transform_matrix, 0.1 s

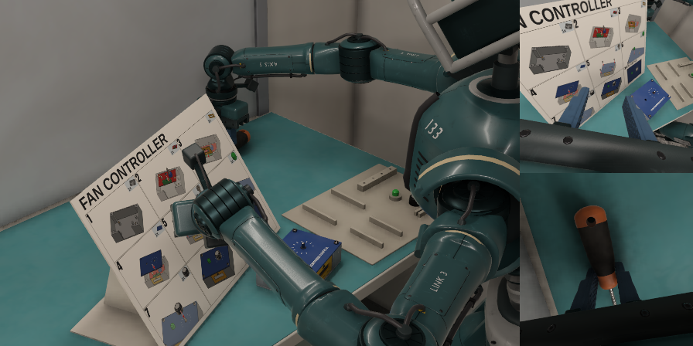R 608 -382 871, -1 1 -100, -94 34 1, 26. L 436 215 1083, 40 -71 -58, -87 -49 0, 50. Base. Camera 42 1240 1783, 25 -83 -49, -96 -28 -2
right matrix: -0.340 -0.940 -0.008 0.608 -0.940 0.340 0.013 -0.382 -0.009 0.011 -1.000 0.871; gripper: 0.026
left matrix: 0.281 -0.874 0.396 0.436 -0.508 -0.486 -0.712 0.215 0.815 -0.001 -0.580 1.083; gripper: 0.050
base: 0.000 0.000 0.000

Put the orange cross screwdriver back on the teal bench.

right matrix: -0.340 -0.940 -0.008 0.608 -0.940 0.340 0.012 -0.382 -0.009 0.011 -1.000 0.867; gripper: 0.000
left matrix: 0.281 -0.874 0.397 0.436 -0.507 -0.486 -0.712 0.215 0.815 -0.002 -0.580 1.084
